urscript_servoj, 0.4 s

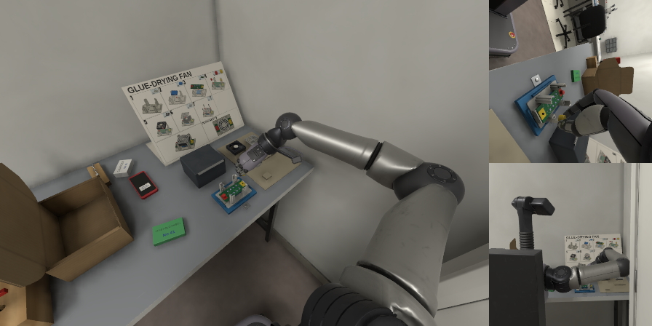R joints 125 75 57 101 -44 -61 -100, 481 -220 83, 45 11 -89, -25 97 0, 1, tips 13 30 105, 13 49 106, 5 37 56, -8 35 51. Torso joints 636. Base. Head -27 44. Camera 123 -39 512, 64 -33 -70, -46 -89 0
servoj([2.1737, 1.3066, 0.9863, 1.7700, -0.7721, -1.0692, -1.7518])
rq_move(253)
set_thumb([0.013, 0.030, 0.105])
set_index([0.013, 0.049, 0.106])
set_middle([0.005, 0.037, 0.056])
set_ring([-0.008, 0.035, 0.051])
set_torso([0.636])
set_base([0.000, 0.000, 0.0000])
set_head([-0.4771, 0.7699])

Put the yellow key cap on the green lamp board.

servoj([2.1306, 1.3041, 0.9617, 1.7796, -0.7701, -1.0177, -1.7975])
rq_move(254)
set_thumb([0.014, 0.037, 0.104])
set_index([0.014, 0.042, 0.104])
set_base([0.000, 0.000, 0.0007])
